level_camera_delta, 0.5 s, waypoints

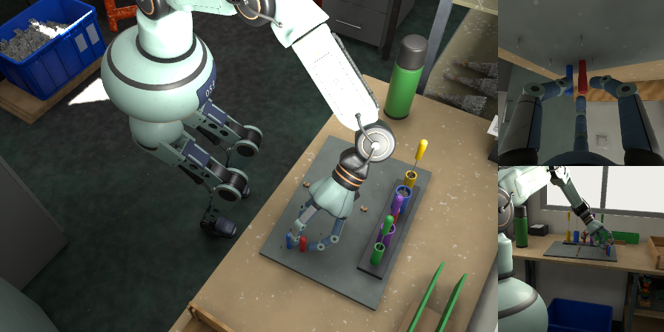R 49 844 431, -56 71 -43, 24 -36 -90, 31, tips 0 -23 147, 20 12 147, -21 12 147. Base. Camera 905, -6 80 59, 100 8 0

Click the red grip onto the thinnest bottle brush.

R500500500500499500481t500510500i493496500m510494500 B500500500
